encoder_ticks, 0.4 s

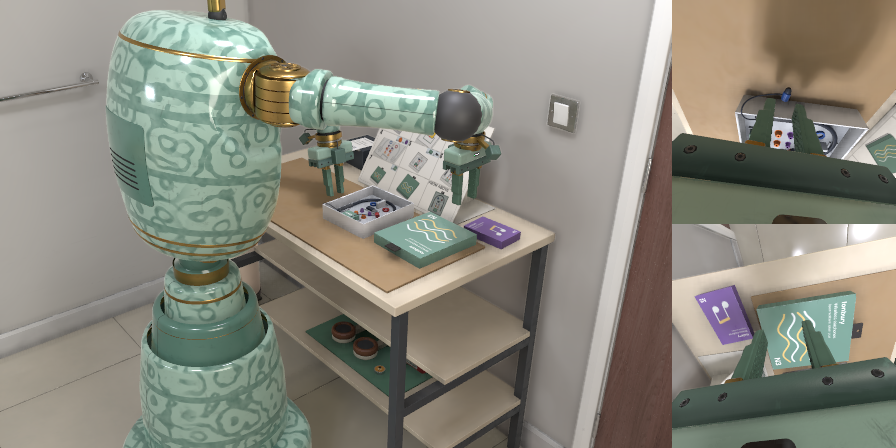R joints 96 56 -101 97 113 -91 -25, 509 -322 151, 0 -1 -100, -100 -6 0, 43. L joints 53 23 -67 104 88 -109 11, 421 42 63, -1 -19 -98, 100 -4 0, 22. Torso joints 274. Base. Camera -641 -1323 844, 55 70 -45, 79 -62 -1
3145,2684,897,3150,3332,1011,1768,43,2654,2310,1286,3228,3050,808,2177,22,274,0,0,2048

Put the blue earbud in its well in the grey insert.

3145,2683,897,3150,3332,1011,1767,43,2506,2375,1438,3175,3081,1090,1758,22,274,0,0,2048
